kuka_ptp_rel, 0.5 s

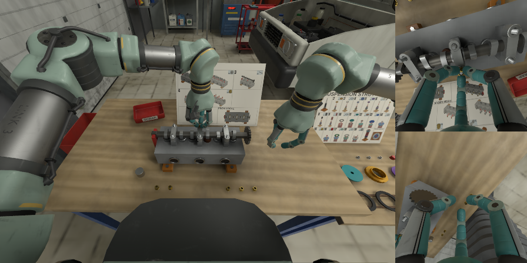R joints 101 56 -89 124 -119 116 31, 398 -258 1041, 0 0 -100, -100 1 0, 24, tips 0 -20 147, 17 10 147, -17 10 146. L joints 105 9 -104 86 -103 96 150, 506 -11 1016, 0 0 -100, -27 96 0, 8, tips 0 12 147, 10 -6 146, -12 -6 146. Torso joints 384. Base. Head 0 48. Camera 105 -1 1417, 67 0 -75, 0 -100 0

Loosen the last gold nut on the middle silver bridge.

R: GRIP(24.6)
L: PTP_REL {A1 -0.04, A2 -0.04, A3 0.03, A4 -0.17, A5 0.20, A6 -0.05, A7 -0.83}
L: GRIP(0.0)
L: SET_thumb({thumb_x 0.0, thumb_y 1.5, thumb_z 0.6})
L: SET_index({index_x 3.9, index_y -1.4, index_z 1.7})
L: SET_middle({middle_x -2.7, middle_y -1.6, middle_z 1.9})
